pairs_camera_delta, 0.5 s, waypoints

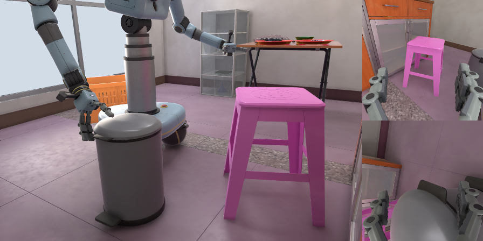R -269 28 900, 51 77 -38, -69 63 35, 104. L 319 -408 1578, 14 38 -92, -99 5 -13, 104. Camera 687, -2 -95 -31

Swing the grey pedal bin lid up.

R: position x=+18 y=-11 z=-13 rotation rx=-3.3 ry=-1.8 rz=-0.4 | L: position x=+0 y=+0 z=+0
